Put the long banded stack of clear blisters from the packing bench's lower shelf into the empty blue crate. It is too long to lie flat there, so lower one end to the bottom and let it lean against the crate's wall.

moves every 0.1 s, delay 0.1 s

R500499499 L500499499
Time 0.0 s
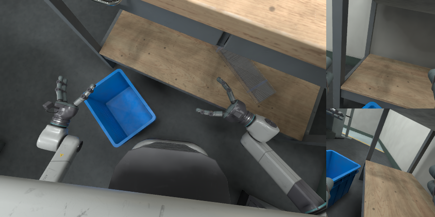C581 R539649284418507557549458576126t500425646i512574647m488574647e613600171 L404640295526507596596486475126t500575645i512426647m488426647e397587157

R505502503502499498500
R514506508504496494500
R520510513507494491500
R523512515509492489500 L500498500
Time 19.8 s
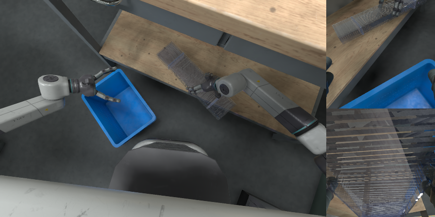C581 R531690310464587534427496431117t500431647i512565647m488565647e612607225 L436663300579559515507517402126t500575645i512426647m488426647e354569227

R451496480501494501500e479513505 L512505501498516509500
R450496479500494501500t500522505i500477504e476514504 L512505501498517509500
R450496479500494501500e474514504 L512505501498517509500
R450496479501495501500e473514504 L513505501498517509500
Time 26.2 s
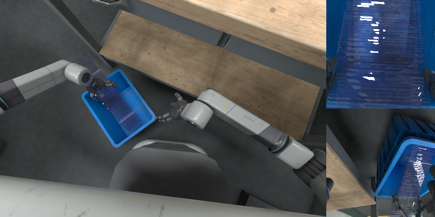C581 R497675277457586526443496418126t500425645i512574647m488573647e606613219 L408706300501600499420500440114t500565646i512435647m488432647e365583246

L511538485506500504500
L509530490503500502500e516520504
L506523492e514516505
L504517495500500500500
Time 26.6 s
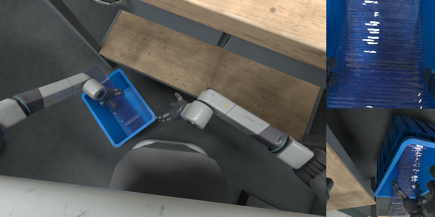C581 R497675277457586526443496418126t500425645i512574647m488573647e606613219 L411720296496600504420500440114t500565646i512435647m488432647e371591247

L503514495499500499500
L503511496498500499500
L502507498
L501503498499500499500
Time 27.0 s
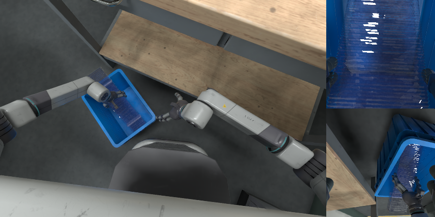C581 R497675277457586526443496418126t500425645i512574647m488573647e606613219 L413726294498600503420500440114t500565646i512435647m488432647e374594247

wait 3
Lt500486502i500513502m500508502
Lt500501500i500500501m500500501
Li500499500m500499500
L499497499t500501500i500499500m500499500
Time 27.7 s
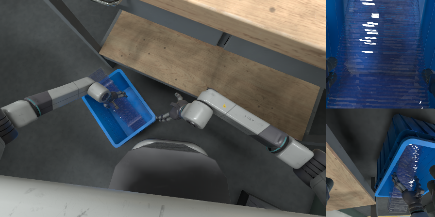C581 R497675277457586526443496418126t500425645i512574647m488573647e606613219 L413726294498600503420500440118t500567646i512433647m488429647e374594247

L502487495t500501501i500498500m500500501
L505476492t500502501i500498500m500500501
L509465488t500506500i500494500m500499500
L510459486t500506500m500499500
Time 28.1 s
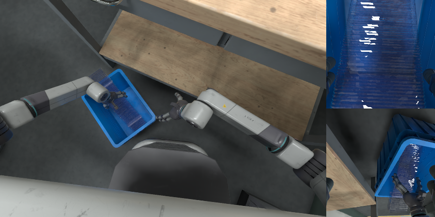C581 R497675277457586526443496418126t500425645i512574647m488573647e606613219 L414720292498600502420500440123t500569646i512430647m488428647e370590245

L510453486m500498500
L510451487t500502500e482480486
L509452487e485487477
L508453488e487492473
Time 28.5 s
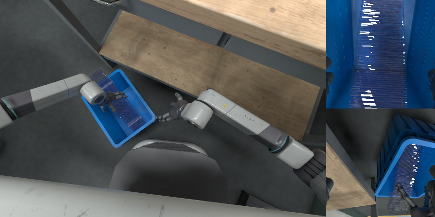C581 R497675277457586526443496418126t500425645i512574647m488573647e606613219 L418701286498600502420500440126t500575646i512426647m488426647e362581239

L506456491e490493476
L505463493e493494482
R501498500 L504469495e496496486
L503477495e497498490
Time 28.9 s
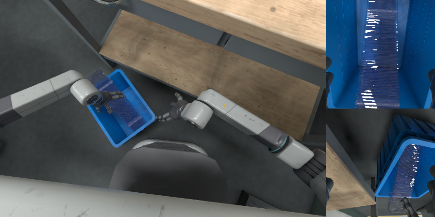C581 R497675277457586526443496418126t500425645i512574647m488573647e606613219 L421684283498600502420500440126t500576646i512426647m488426647e358577230

L502487497e499501495
hold
hold
hold
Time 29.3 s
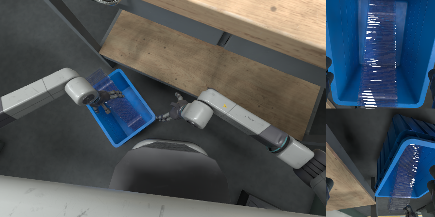C581 R495669277457586527442496419126t500425645i512574647m488573647e604607218 L419674283498600502419500441126t500576646i512426647m488426647e355571230

hold
hold
hold
hold
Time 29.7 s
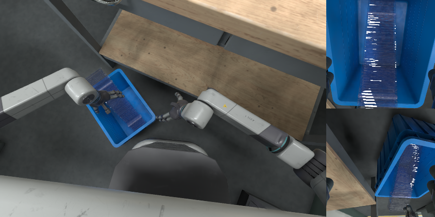C581 R497675277457586526443496418126t500425645i512574647m488573647e606613219 L421680282498600502420500440126t500576646i512426647m488426647e357577229

hold
hold
hold
hold
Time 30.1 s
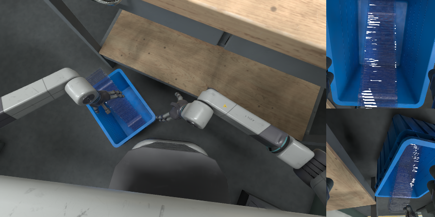C581 R495669277457586527442496419126t500425645i512574647m488573647e604607218 L419674283498600502420500441126t500576646i512426647m488426647e355571230

done
